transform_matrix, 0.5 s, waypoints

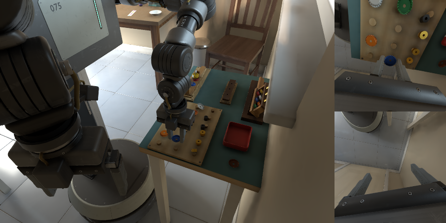R 480 -371 272, 0 0 -100, 88 47 0, 110. L 472 -34 48, 0 0 -100, 100 7 0, 31. Camera 696 -455 588, -39 64 -66, 88 48 -5
right matrix: -0.466 0.885 -0.001 0.480 0.885 0.466 0.002 -0.371 0.002 0.001 -1.000 0.272; gripper: 0.110
left matrix: -0.070 0.998 0.004 0.472 0.998 0.070 -0.004 -0.034 -0.004 0.004 -1.000 0.048; gripper: 0.031

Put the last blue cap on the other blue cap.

right matrix: -0.466 0.885 0.000 0.480 0.885 0.466 0.001 -0.370 0.001 0.000 -1.000 0.272
left matrix: -0.070 0.998 0.002 0.420 0.998 0.070 -0.004 0.160 -0.004 0.001 -1.000 0.083; gripper: 0.000
